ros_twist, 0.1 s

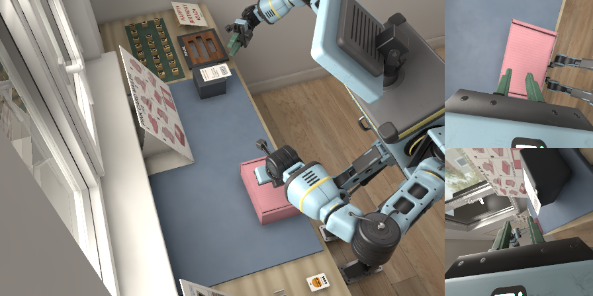R 389 -612 140, 68 72 -10, -15 0 -99, 34. L 481 40 156, 1 -38 -93, -100 -2 0, 30. Base. Camera 812 767 1326, -15 -60 -79, -95 30 -4

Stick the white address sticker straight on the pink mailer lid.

right_twist: {linear: {x: 0.037, y: 0.092, z: -0.136}, angular: {x: -0.02, y: -0.14, z: 0.00}}
right_gripper: {position: 0.034}
left_twist: {linear: {x: 0.000, y: 0.000, z: 0.000}, angular: {x: 0.00, y: 0.00, z: 0.00}}
left_gripper: {position: 0.030}
cmd_vel: {linear: {x: 0.000, y: 0.000}, angular: {z: 0.00}}
